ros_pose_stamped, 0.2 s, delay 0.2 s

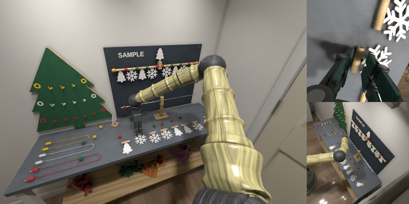R 665 -392 34, -21 9 -97, -88 41 23, 27. Base. Head -41 31. Camera 118 -60 653, 65 -56 -51, -65 -76 0
pose: {position: {x: 0.6654, y: -0.3924, z: 0.0337}, orientation: {x: 0.537, y: -0.836, z: -0.096, w: 0.065}}
gripper: {position: 0.0268}
base: {forward: 0.0000, left: 0.0000, turn_left: 0.000}
head: {pan: -0.713, tilt: 0.534}

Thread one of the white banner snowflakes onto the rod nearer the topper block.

pose: {position: {x: 0.6652, y: -0.3928, z: 0.0240}, orientation: {x: 0.536, y: -0.836, z: -0.096, w: 0.065}}
head: {pan: -0.711, tilt: 0.534}
